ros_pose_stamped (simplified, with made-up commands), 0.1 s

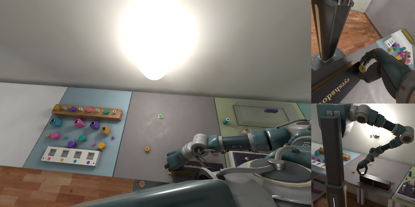R 176 -125 85, -1 0 -100, -23 97 0, 27, tips 12 24 124, 24 67 125, 6 65 125, -9 40 58, -22 40 52. Base. Camera 120 -17 823, 52 -9 -85, -17 -99 0
pose: {position: {x: 0.1762, y: -0.1247, z: 0.0854}, orientation: {x: 0.116, y: -0.993, z: 0.000, w: 0.007}}
gripper: {position: 0.0271}
thumb: {thumb_x: 0.0118, thumb_y: 0.0239, thumb_z: 0.1242}
index: {index_x: 0.0236, index_y: 0.0668, index_z: 0.1255}
middle: {middle_x: 0.0060, middle_y: 0.0653, middle_z: 0.1248}
ring: {ring_x: -0.0092, ring_y: 0.0404, ring_z: 0.0576}
little: {little_x: -0.0219, little_y: 0.0401, little_z: 0.0522}
base: {forward: 0.0000, left: 0.0000, turn_left: 0.000}

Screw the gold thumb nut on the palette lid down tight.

pose: {position: {x: 0.1752, y: -0.1238, z: 0.0855}, orientation: {x: 0.118, y: -0.993, z: -0.001, w: 0.007}}
gripper: {position: 0.0343}
thumb: {thumb_x: 0.0158, thumb_y: 0.0209, thumb_z: 0.1242}
index: {index_x: 0.0236, index_y: 0.0705, index_z: 0.1255}
middle: {middle_x: 0.0060, middle_y: 0.0700, middle_z: 0.1247}
ring: {ring_x: -0.0102, ring_y: 0.0414, ring_z: 0.0626}
little: {little_x: -0.0209, little_y: 0.0391, little_z: 0.0572}
